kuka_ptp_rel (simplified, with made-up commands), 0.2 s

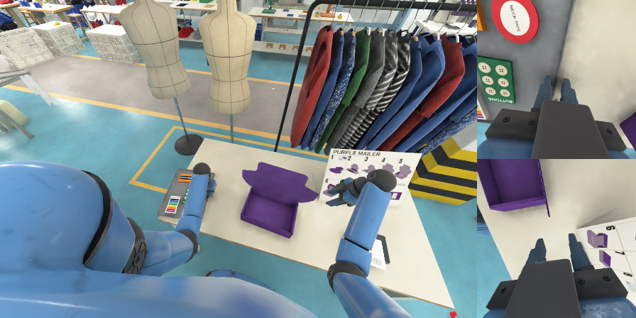R joints 11 20 97 20 -113 -92, 555 -239 198, 11 30 -95, 99 -4 10, 44. L joints 17 8 84 0 -92 -6, 471 331 22, 0 0 -100, 19 -98 0, 21. Torso joints 781. Camera 103 26 882, 59 21 -78, 33 -94 0

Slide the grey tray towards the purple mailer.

R: PTP_REL {A1 -0.01, A2 0.03, A3 -0.06, A4 -0.01, A5 0.02, A6 0.00}
L: PTP_REL {A1 0.00, A2 0.10, A3 -0.71, A4 0.00, A5 0.61, A6 0.00}
